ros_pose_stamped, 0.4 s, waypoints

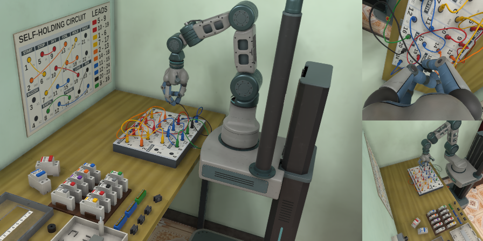R 384 -157 125, -2 -1 -100, 94 -35 -2, 0, tips 0 28 121, 10 0 157, 0 41 158, -10 0 157. Base. Camera -162 1314 870, 29 -83 -47, -93 -36 6
pose: {position: {x: 0.3836, y: -0.1571, z: 0.1249}, orientation: {x: -0.821, y: -0.571, z: 0.013, w: 0.003}}
gripper: {position: 0.0000}
thumb: {thumb_x: 0.0000, thumb_y: 0.0282, thumb_z: 0.1207}
index: {index_x: 0.0103, index_y: 0.0000, index_z: 0.1565}
middle: {middle_x: 0.0000, middle_y: 0.0415, middle_z: 0.1575}
ring: {ring_x: -0.0100, ring_y: 0.0000, ring_z: 0.1567}
base: {forward: 0.0000, left: 0.0000, turn_left: 0.000}

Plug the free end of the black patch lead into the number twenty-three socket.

pose: {position: {x: 0.3765, y: -0.2410, z: 0.1140}, orientation: {x: -0.883, y: -0.470, z: 0.002, w: 0.000}}
thumb: {thumb_x: 0.0000, thumb_y: 0.0284, thumb_z: 0.1205}
index: {index_x: -0.0030, index_y: 0.0000, index_z: 0.1488}
middle: {middle_x: 0.0000, middle_y: 0.0414, middle_z: 0.1574}
ring: {ring_x: 0.0034, ring_y: 0.0000, ring_z: 0.1493}
